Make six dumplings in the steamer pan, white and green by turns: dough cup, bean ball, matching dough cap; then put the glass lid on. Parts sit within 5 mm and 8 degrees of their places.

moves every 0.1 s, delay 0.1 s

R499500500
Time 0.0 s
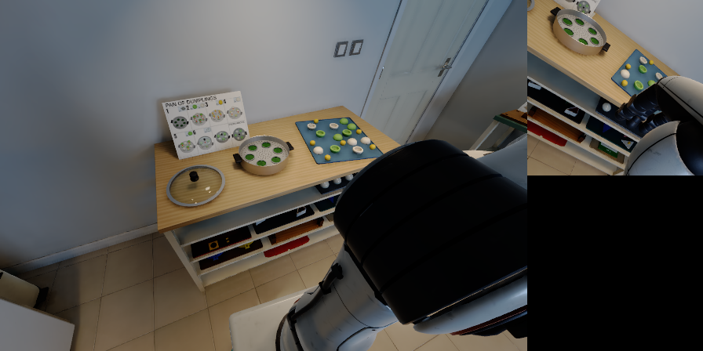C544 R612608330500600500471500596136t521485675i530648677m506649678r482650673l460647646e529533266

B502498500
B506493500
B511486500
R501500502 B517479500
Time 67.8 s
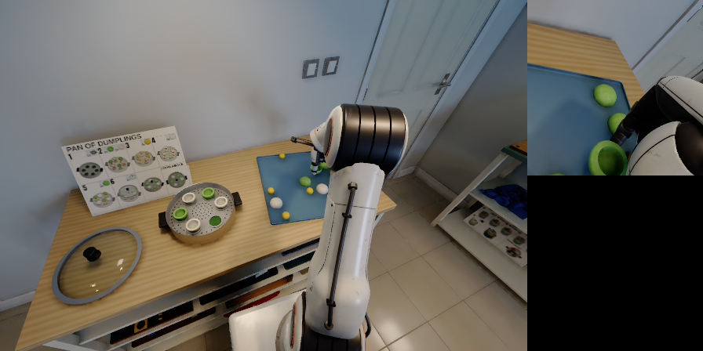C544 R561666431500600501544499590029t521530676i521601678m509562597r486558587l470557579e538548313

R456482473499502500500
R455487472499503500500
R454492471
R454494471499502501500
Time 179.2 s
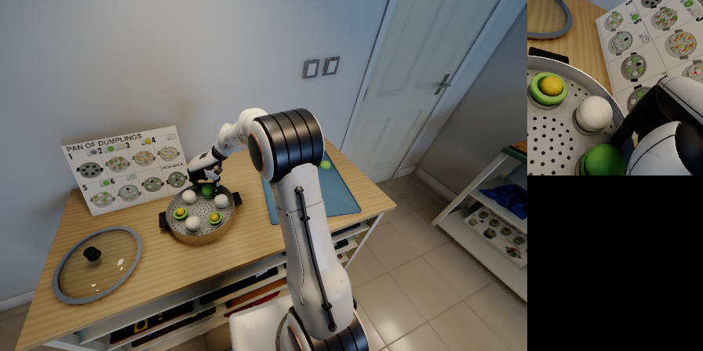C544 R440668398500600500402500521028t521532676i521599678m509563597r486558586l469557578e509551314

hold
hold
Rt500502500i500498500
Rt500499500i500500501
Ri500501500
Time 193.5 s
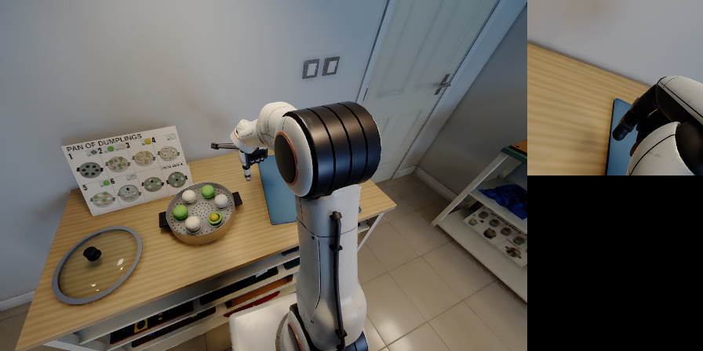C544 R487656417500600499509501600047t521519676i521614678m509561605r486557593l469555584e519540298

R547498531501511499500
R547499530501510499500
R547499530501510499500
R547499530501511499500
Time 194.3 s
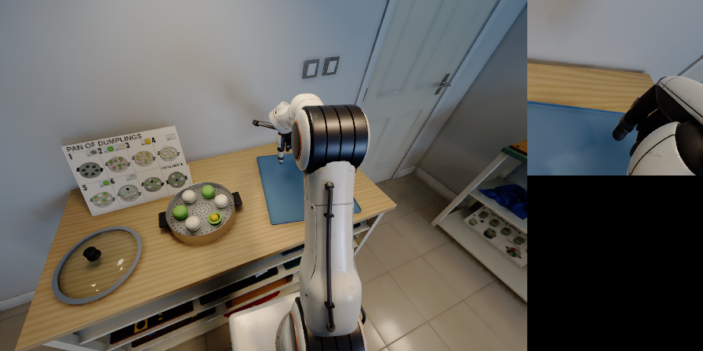C544 R527656443499600499539501592047t521519676i521614678m509561605r486557593l469555584e526549316

R547501531502511499500
R546503530501510499500
R546504530501510499500
R546508530501511499500
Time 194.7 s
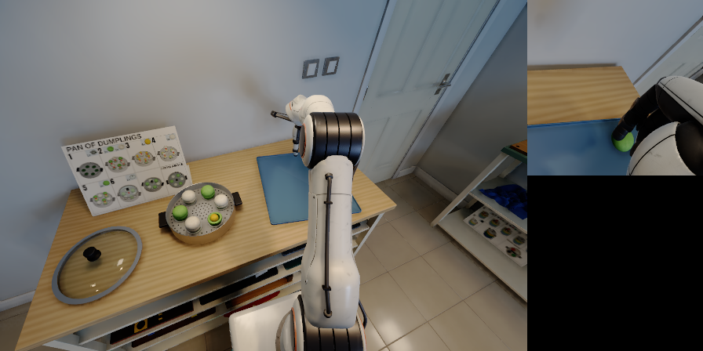C544 R547657456499600499553501585047t521519676i521614678m509561605r486557593l469555584e531559328

R544512530501511499500
R541518528501510499500r500500501
R535525523502510499500
R525527516502509498500
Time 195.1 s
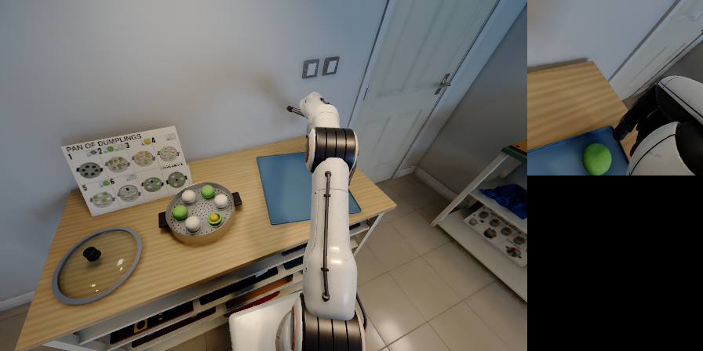C544 R566662469498600498566502575047t521519676i521614678m509561605r486557594l469555584e538575341

R513525509501507498500
R504517504501505499500
hold
hold
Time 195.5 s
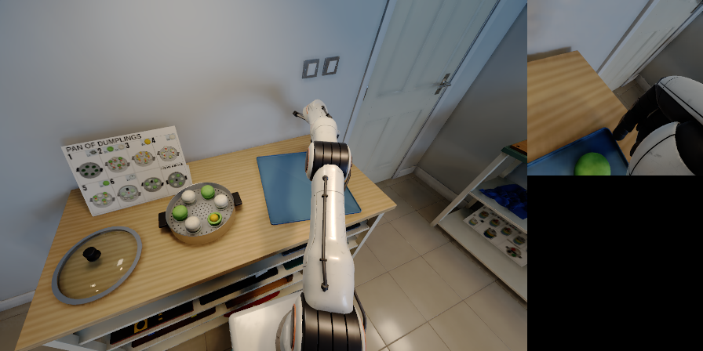C544 R573673474499600499574502568047t521519676i521614678m509561605r486557594l469555584e540588347

R499499499501500499500
hold
hold
R499511498t500506500i500495500
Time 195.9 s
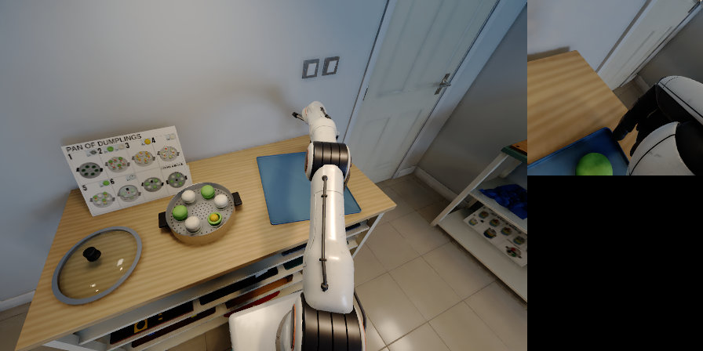C544 R573673474499600500574501567047t521519676i521614678m509561605r486557594l469555584e540588347

R500522497
R500525498i500495500
R500515499t500504500i500495500
R499507498i500495500
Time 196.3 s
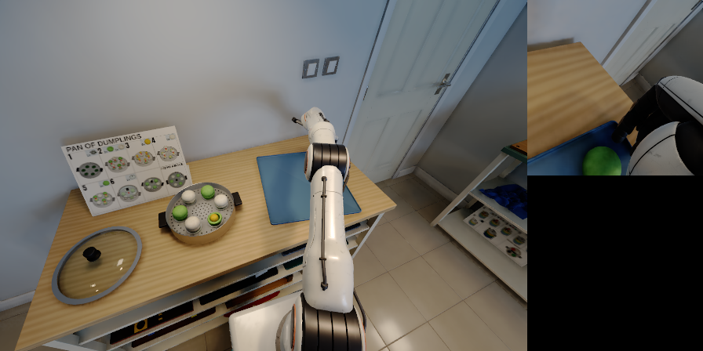C544 R573681474499600500574501568039t521524676i521609678m509561605r486557594l469555584e540590348

Rt500504500i500494500
Rt500504500i500494500
Rt500504500i500494500
Rt500501500i500497499r500500499
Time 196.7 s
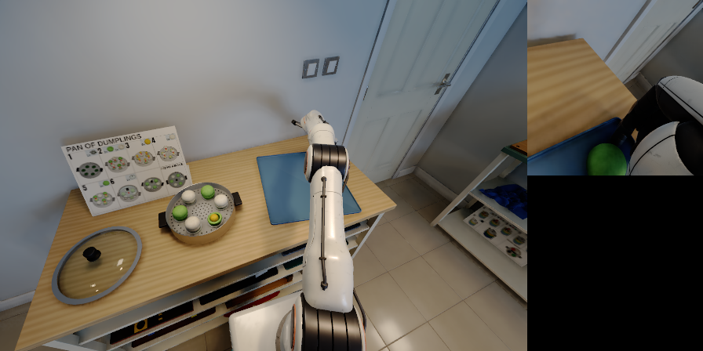C544 R573683474499600500574500568033t521528676i522603678m509561605r486557594l469555584e540590348

Rt500503500i500496499m500501497r500500496l501501498
Rt501505499i500495499m500500496l501501496
R500497499m500500495r500500496
R500488499m500500496r499501496l500500497
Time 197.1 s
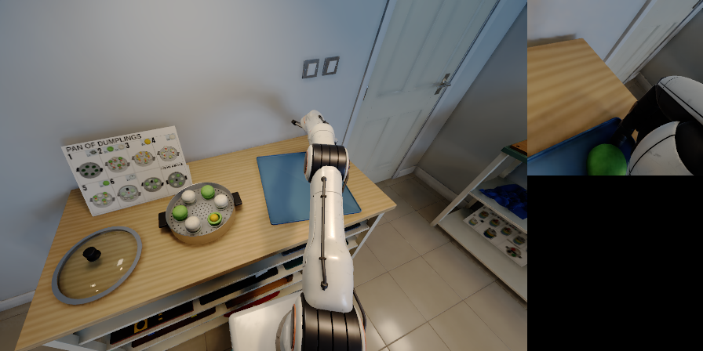C544 R573683474499600500574500567032t521528677i521601678m509562602r486557591l470556582e540590348

R498475498
R493462493500499500500
R485455486
R476458477500499500500t500503500m500500499r500501499l501501499
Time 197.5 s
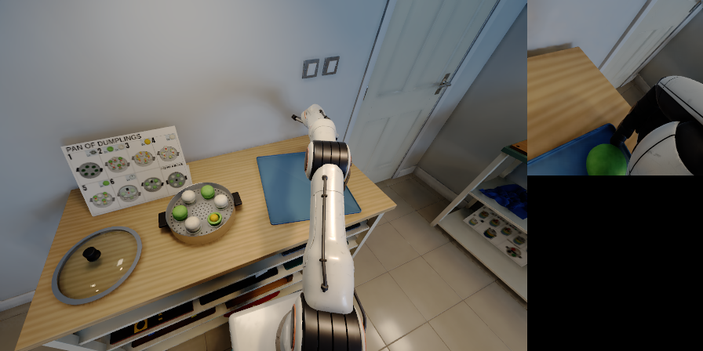C545 R572674473499600500573500568030t522529676i521601678m509562598r486558587l469556579e539585346

R468465470
R463475465499498500500
R460482464
R459488462498499500500
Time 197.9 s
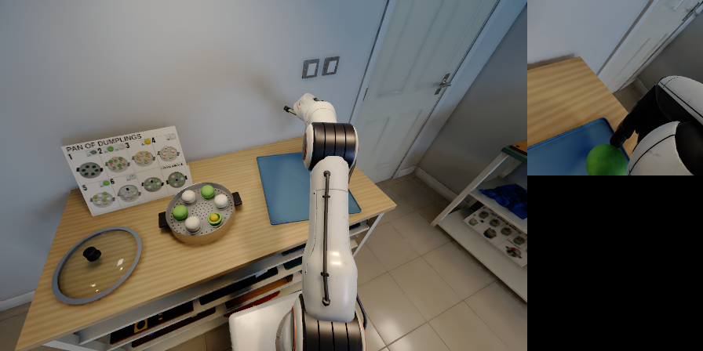C544 R560659462500600502572499569030t522529676i521600678m509562597r486559586l470557578e534565334

R458492462498499500500
R458495462498498500500
R458498461t499504500m500500499
R458499460499499500500
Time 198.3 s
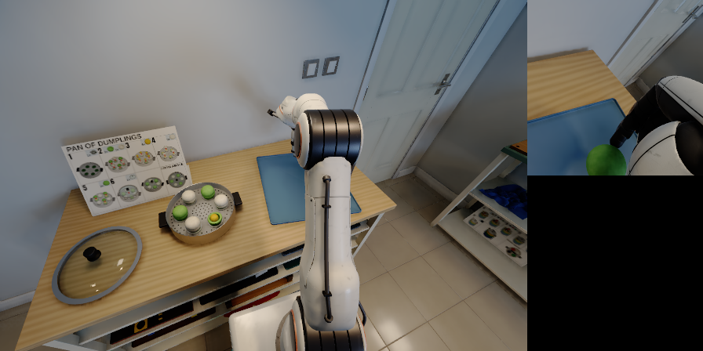C544 R542655446500600501571499571030t522530676i521600678m509562597r486559586l470557578e527553321

R458500461499498500500
R457500462
R457501462498499501500
R458501461498499501500
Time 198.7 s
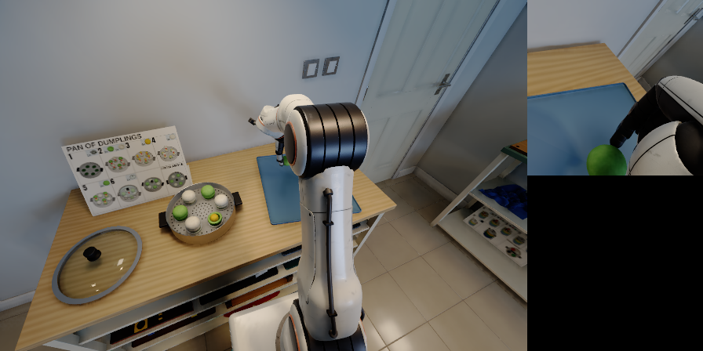C544 R524654429501600502569498572029t521530677i521600678m509562596r486559586l470557578e522545309

R459500461498498501500
R458500461
R458500461499498500500t501504499i501495499
R458500462
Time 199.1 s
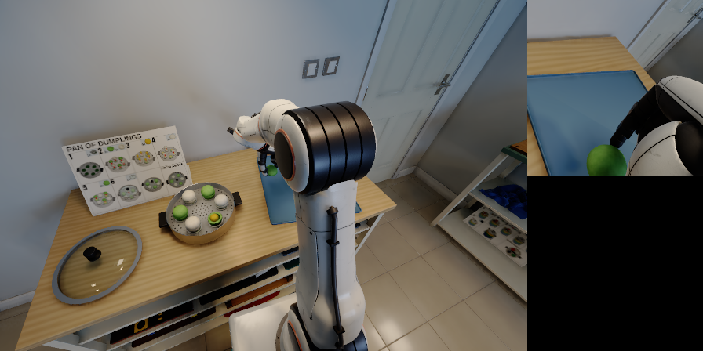C544 R506654413500600501568499573029t521530677i521600678m509562596r486559586l470557578e518540298

R457500461498499501500
R458501462498498501500
R459501462
R458501461
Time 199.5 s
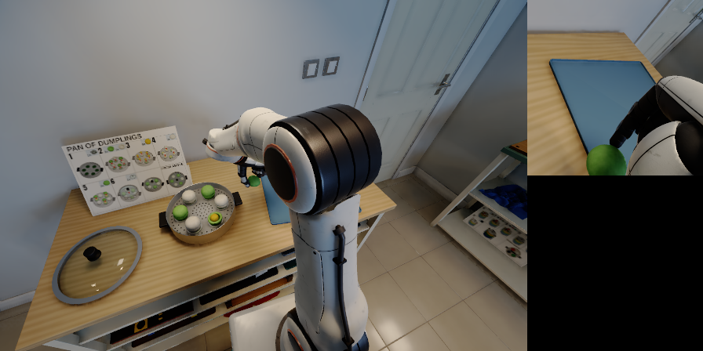C544 R488654396501600502566498575028t521531676i522599678m509562596r486559586l470557578e515538290

R458501461498498501500
R458502462
R459503462
R461505464498498501500
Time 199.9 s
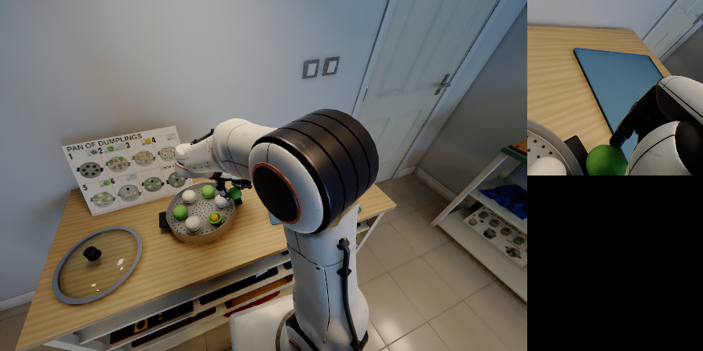C544 R470655380501600502565498576028t521531676i522599678m509562596r486559586l470557578e512537285

R464506467
R474508475
R483509484499499501500
R492506492
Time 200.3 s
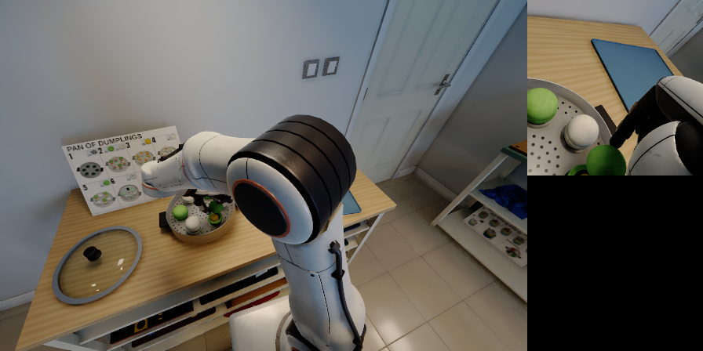C544 R455657366501600501563498577028t521531676i522599678m509562596r486559586l470557578e507538284

hold
hold
Ri500497500
R501501500
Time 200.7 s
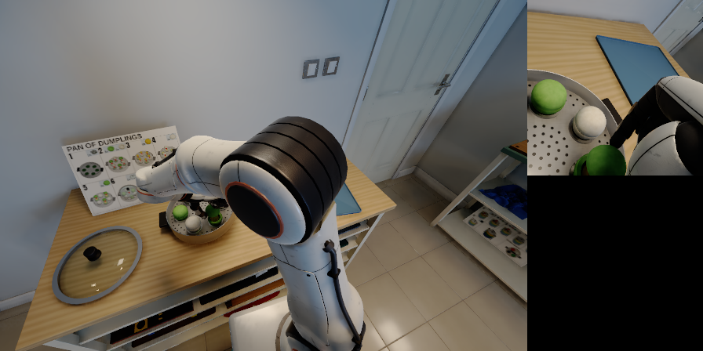C544 R453659364500600501563499578028t521531676i522599678m509562596r486559586l470557578e506539284

R502508500
R503516500
R502519500
R502516500
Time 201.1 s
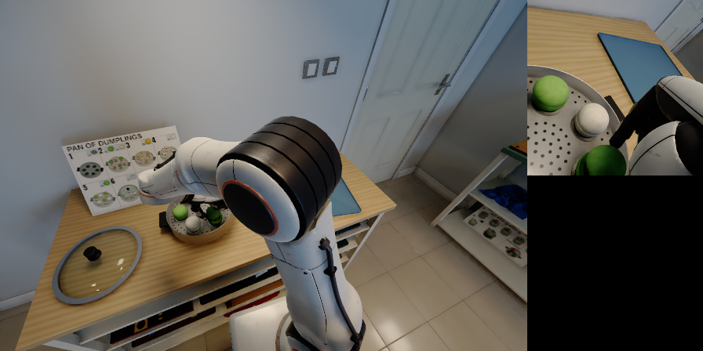C544 R453663364500600500563500578028t521531676i522599678m509562596r486559586l470557578e505539285

R502511500
R502506500
hold
hold
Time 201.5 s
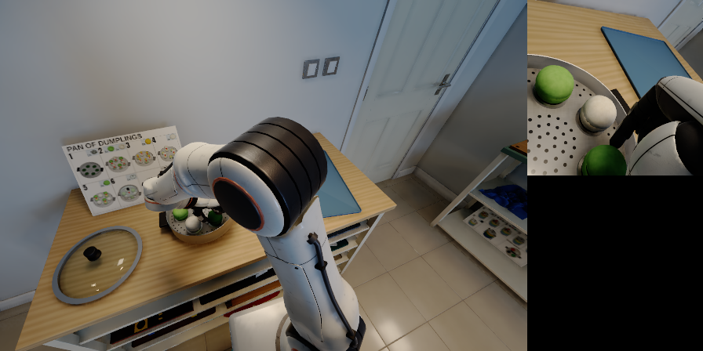C544 R453668365500600500563500578028t521531676i522599678m509562596r486559586l470557578e502540287

hold
Rt500502500i500498500
Rt499500500i500499500
Rt500499500i500501500
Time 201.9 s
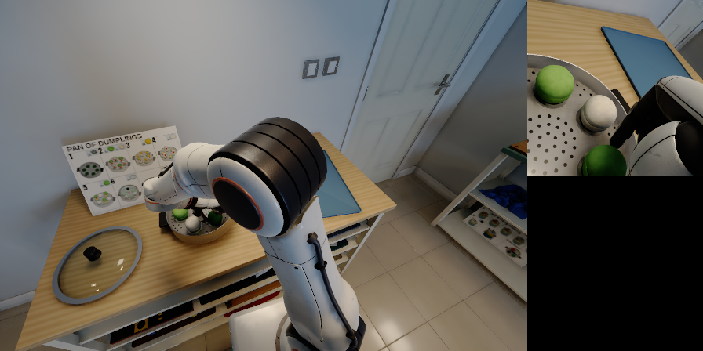C544 R453669365500600500563500578028t521531676i522600678m509562596r486559586l470557578e502540287

Rt500498500i500502500
Rt500498500i500503500
Rt500497500i500503500
Rt500492500i500508500m500500503r500499503l500499502
Rm500500506r500500503l500498504
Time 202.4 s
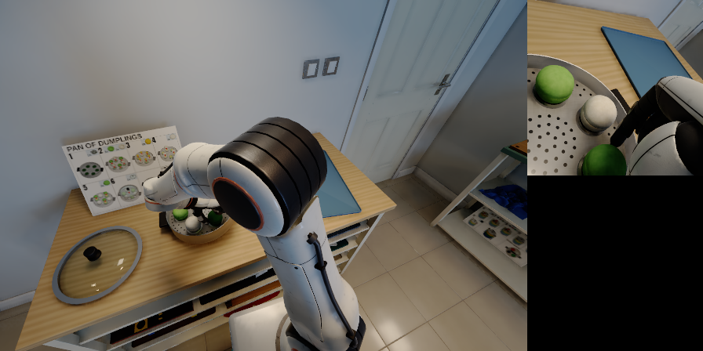C544 R453668365500600500563500578033t521528676i522603678m509562596r486559586l470557578e502540287

Rt501497500i500505500m500500507r500500503
Rr500500503l500500502
Rm500500503r500500503l501500502
Rr500500502l501500502
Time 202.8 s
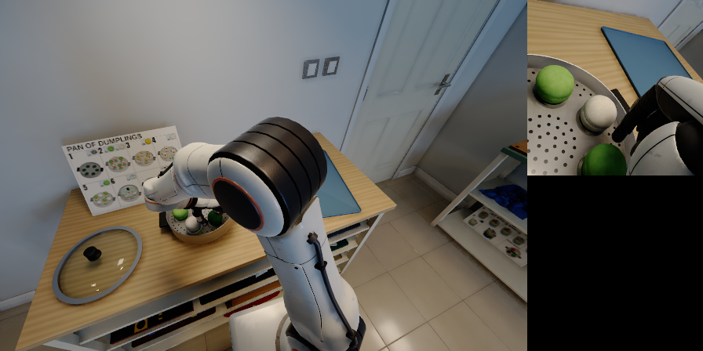C544 R453668365500600500563500578042t522522676i521610678m509562604r486558590l469556582e502540287

R501494500r500499502
R501483499
R494474497500499500500
R481471492500497500500
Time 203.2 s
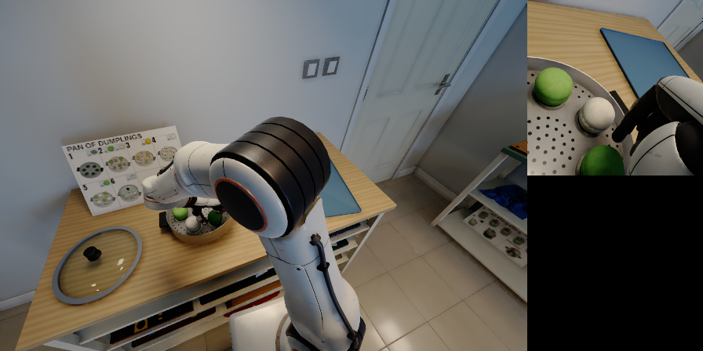C544 R453666364500600500563500578042t522523676i521610678m509562605r486557593l470556584e504540286

R467478486500493499500
R456486482500488500500
R450494480499485500500
R448496480499484500500
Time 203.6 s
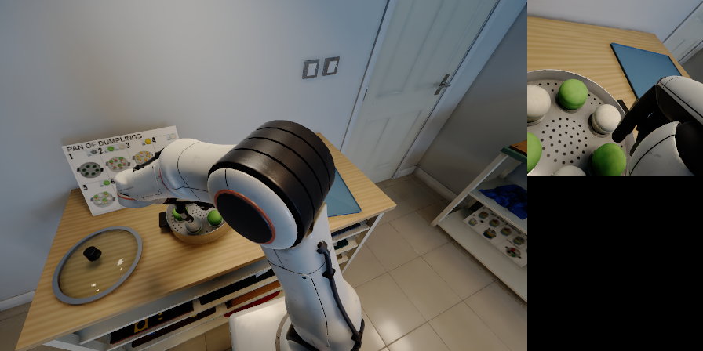C544 R440656359501600501555499584042t522523676i521610678m509562605r486557593l470556584e503539282

R449498480500484501500
R449498480500483501500
R450499479499483501500
R449500480499483501500
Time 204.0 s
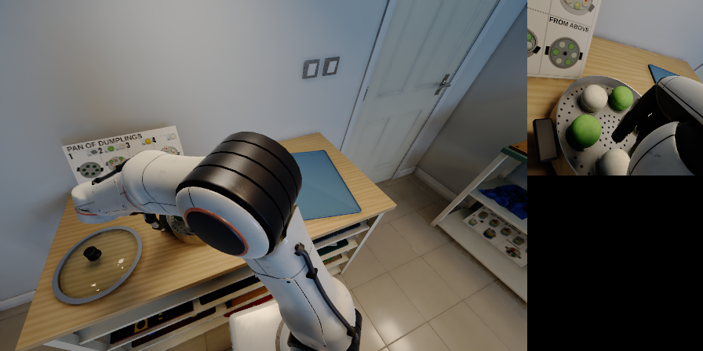C544 R417655351501600501533499594042t522523676i521610678m509562605r486557593l470556584e495542281

R449500480500483502500
R448500480500483502500
R450500480499484501500
R449501479499483501500
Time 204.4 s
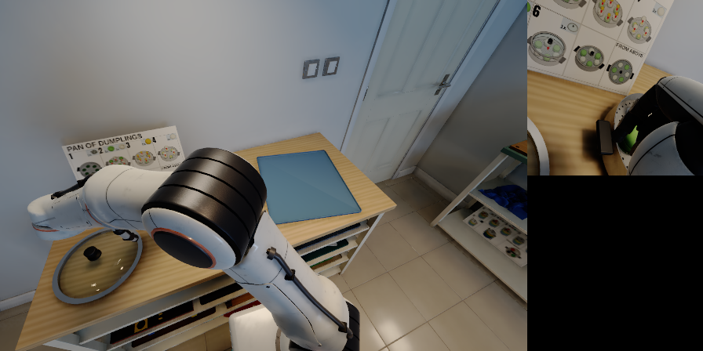C544 R395655342501600501509499600042t522523676i521610678m509562605r486557593l470556584e486546280

R449502480500483502500
R449503480500483502500
R451505480499483502500
R454507481499484502500
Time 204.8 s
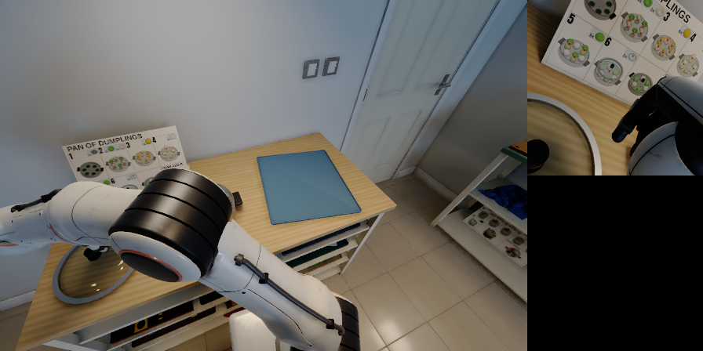C544 R373656333502600501484500599042t522523676i521610678m509562605r486557593l470556584e476553279

R462509485500485502500
R476512490500489502500
R488510495500493502500
R496505498
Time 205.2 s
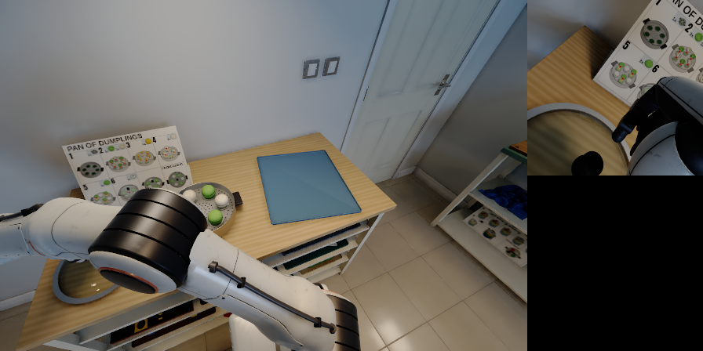C544 R357660327502600501464500593042t522523676i521610678m509562605r486557593l470556584e469560278

hold
R501499500
hold
R501506501t500506500i500494500
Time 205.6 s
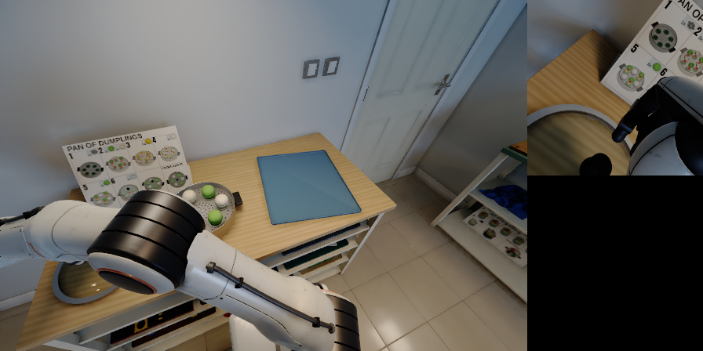C544 R355661326500600501462500592042t522523676i521610678m509562605r486557593l470556584e468560279

R501519504
R501525504i500494500
R501522502t500504500i500494500
R501513500i500494500
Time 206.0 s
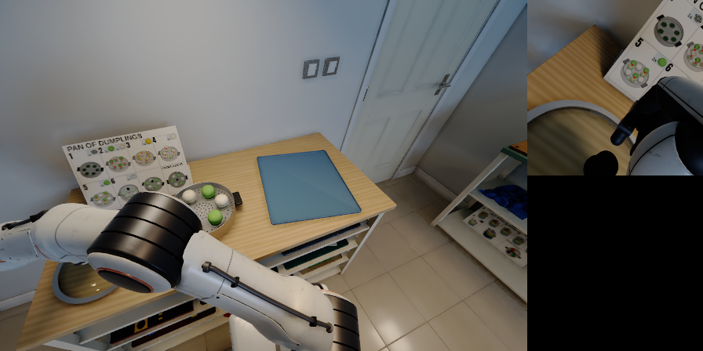C544 R355668328501600500462500592033t522528676i522604678m509562605r486557593l470556584e466562279

Rt500504500i500494499
Rt500504500i500494499
Ri500495500
Rt499504500
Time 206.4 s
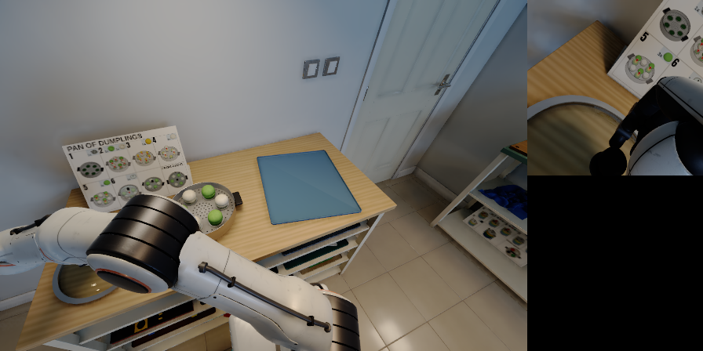C544 R355672328500600500462500592025t522533676i522597678m509562605r486557593l470556584e465564280

Rt499504500i499496500
Rt500504500i500495500
Rt500504500i500495500
Rt501500500i500499500
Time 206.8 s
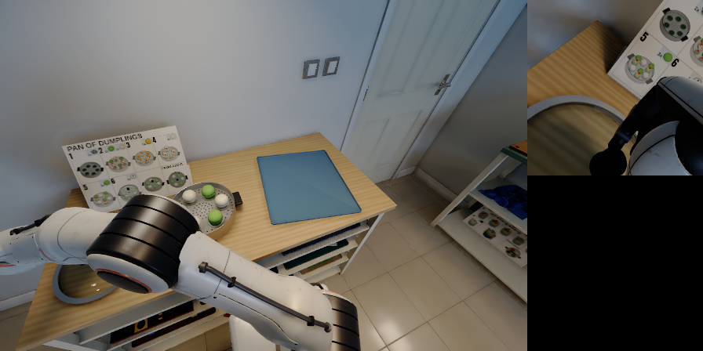C544 R355672328500600500462500592019t521537677i522592678m509562605r486557593l470556584e465564280

Rt501509498i501491497m500500498r500500499l500500499
Rt501518495i502482494m500500495r500500496l501500496
Rt502525493i504476492r500500496
Rm500500495r500500496l501501496
Rm500500496r500500496l501501496
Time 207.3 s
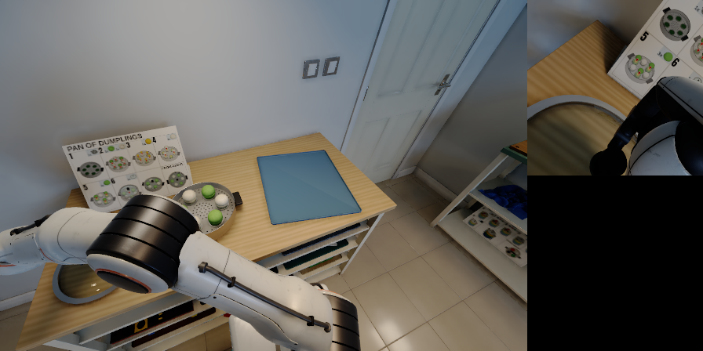C544 R355672328500600500462500592015t522539676i522590678m509562601r486557589l470556581e465564280

R501493499m500500496r500501496
R501482499m500500496r500501496l500501497
R502467501m500500496r500501496l500501497
R505453502m500500496r499501496l500501497
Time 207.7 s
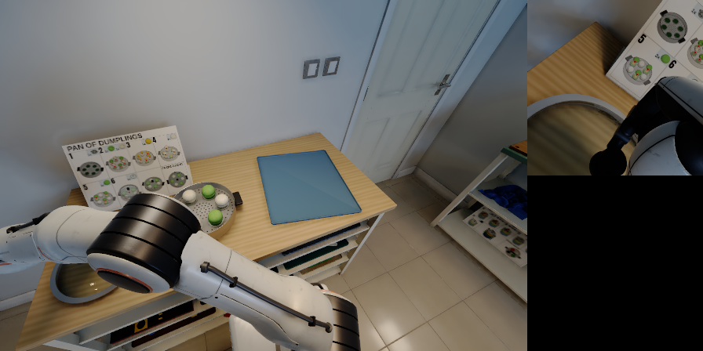C544 R356668327500600501462500592015t521539676i523589678m510562595r486558584l470557576e466563279

R514450507500502500500m500500496r499501497l500501497
R526454514499504500500
R537466521499505500500t503524493m500502498r500502498l500501499
R544475525500506500500
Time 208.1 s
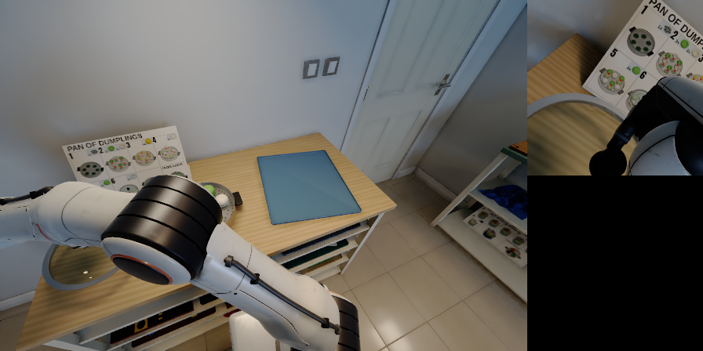C544 R363649332500600500465500594015t521539676i523589678m510562590r486559581l469559573e475555279

R547482527500506500500
R547487528500506499500
R548491528500506499500
R548494527500506499500
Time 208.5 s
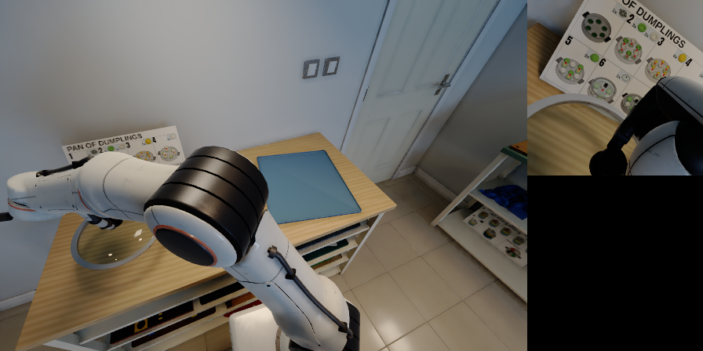C544 R382643344499600500473500596016t521539676i523590678m510564590r486560580l469559573e488545281

R548496528500507499500
R548497528500507499500
R548498528500506499500
R548498527500506499500
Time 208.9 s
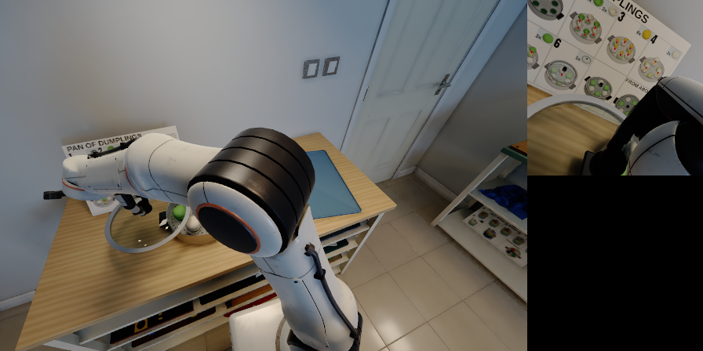C544 R402642356499600500483500599016t521539676i523590678m510564590r486560580l469559573e499540281

R548499527501506499500
R548499528501506499500
R547499527500506500500
R544500525500506500500
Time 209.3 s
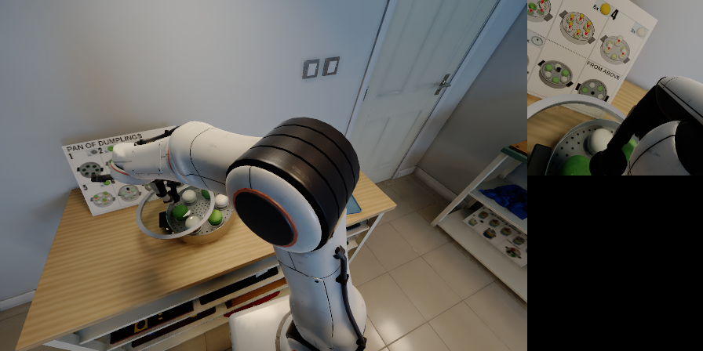C544 R422643369499600499491500600016t521539676i523590678m510564590r486560580l469559573e508537281

R537502520501506499500
R527504514501505499500
R515503508
R506499503
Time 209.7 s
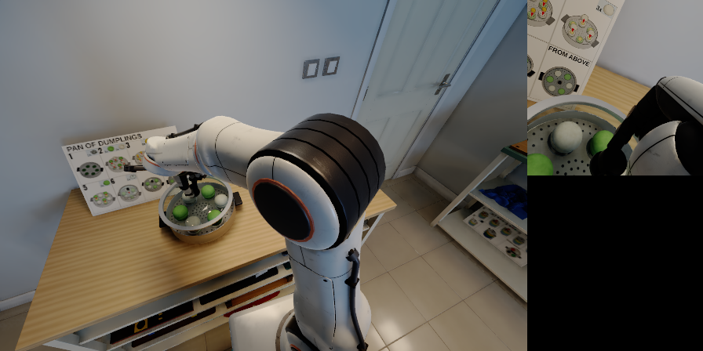C544 R436645377499600499499501600016t521539676i523590678m510564590r486560580l469559573e513536281

hold
R501497499
hold
R501502500500501499500
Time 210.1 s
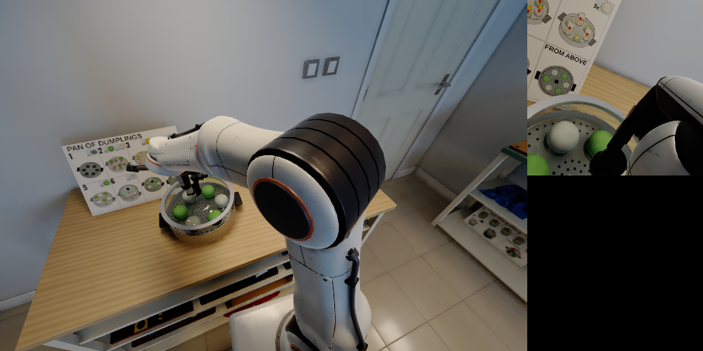C544 R437645377499600500499500600016t521539676i523590678m510564590r486560580l469559573e513536282

R501511500500501498500
R501517500500500498500
R502517499
R502512499
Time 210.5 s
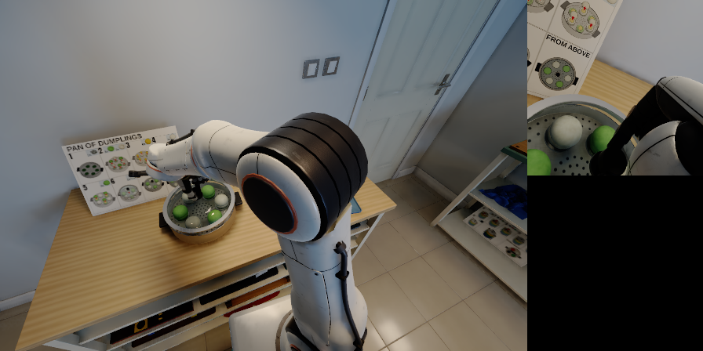C544 R437651378502600500499500600016t521539676i523590678m510564590r486560580l469559573e510537284

R502509499
R501506500
R501503499t504524493m500500499r499501499
R502501499
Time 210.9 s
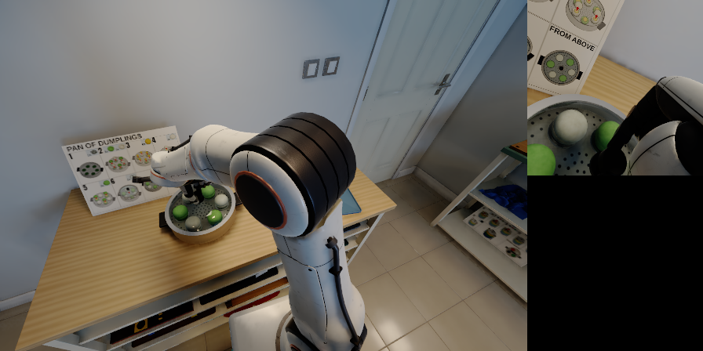C544 R437656378502600500499500600016t521539676i523590678m510564589r486560580l469559573e508538285

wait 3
R501499499t501512497i501488497
Rt499500500i500499500
Rt500499500i500501500
Rt500499500i500501500
Rt500498500i500501500
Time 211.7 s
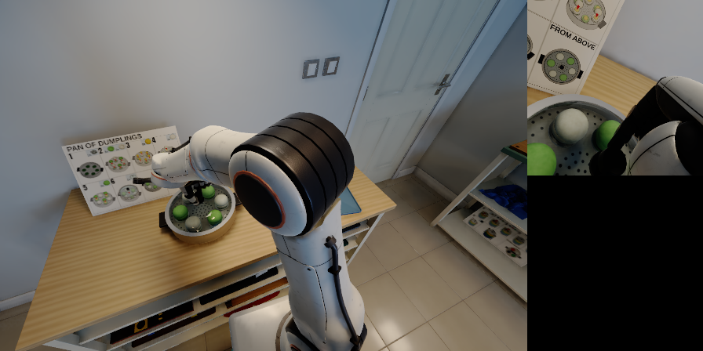C544 R437657378502600500499500600020t522537676i522592678m510564589r485561579l469559572e508538286

Rt500498500i500502500
Rt500492500i500511500m500498506r500500504l501498503
Rt500488500i500515500m499497510r500498505l501497505
Rt500492500m499498511r500497510l501497508
Rt500496500m499500509
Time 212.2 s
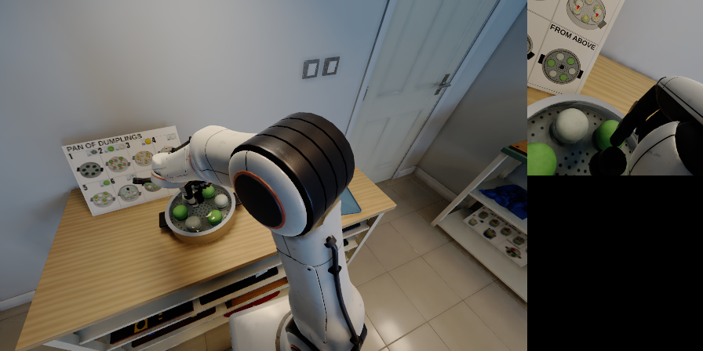C544 R437657377502600500499500600035t522527676i522605678m509561597r485559584l469557577e508538286

Rm500501506r500501505l500500504
Ri499500500r500500503l501500502
R501494500m500500502r500500503l501500503
R501486500m500500501
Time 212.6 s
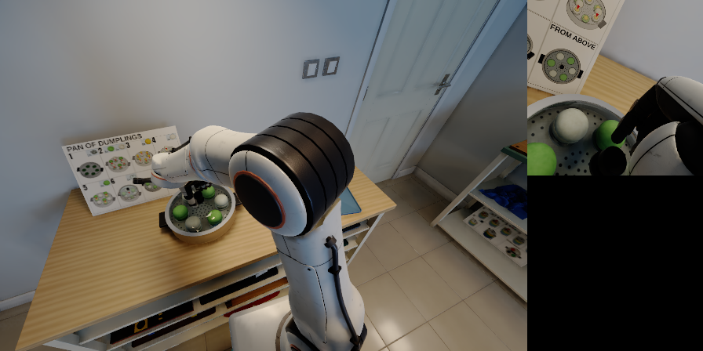C544 R437657377502600500499500600038t522525676i521608678m509562604r486558592l470556583e508538286

R502475499r500499502
R502464499r500499501
R502456498
R502452496499500500500
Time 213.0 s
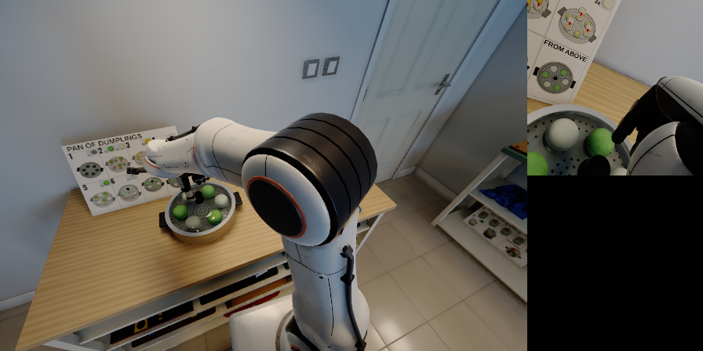C544 R437645378501600500499500600038t522525676i521608678m509562605r486557594l470556584e512537283

R504456491
R507466484
R509479481
R508490481
